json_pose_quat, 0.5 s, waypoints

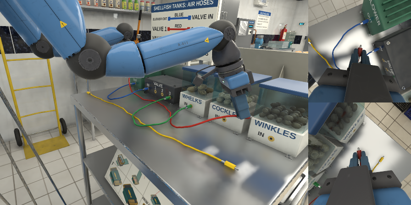R 606 -465 114, 28 -30 -91, -66 -75 4, 13. L 597 135 114, 27 30 -92, 82 -57 5, 13. Base. Camera 101 -689 324, 59 73 -35, 79 -62 3
{"right": {"position": [0.606, -0.465, 0.114], "rotation": [0.092, 0.917, -0.339, 0.188], "gripper": 0.013}, "left": {"position": [0.597, 0.135, 0.114], "rotation": [0.070, -0.866, -0.458, -0.191], "gripper": 0.013}, "base": [0.000, 0.000, 0.000]}

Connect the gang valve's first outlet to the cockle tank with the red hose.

{"right": {"position": [0.616, -0.405, 0.112], "rotation": [0.059, 0.970, -0.127, 0.201], "gripper": 0.000}, "left": {"position": [0.613, 0.085, 0.114], "rotation": [-0.002, -0.954, -0.220, -0.204], "gripper": 0.000}}
